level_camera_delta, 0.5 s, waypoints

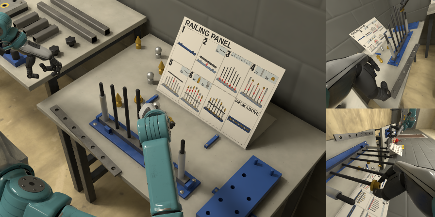R 8 864 775, 55 69 47, -66 1 75, 8, tips 15 30 124, 15 62 125, 6 44 63. L -399 946 1043, 6 97 -25, -98 0 -21, 23, tips 17 -20 107, 16 -74 108, 6 -43 74. Base. Camera 1117, 0 73 69, 100 0 0

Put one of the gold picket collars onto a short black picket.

R499634500500500500492t501511497i502489497m500500500 L500500500500500500499t500501500i500500501m500500500 B500500500
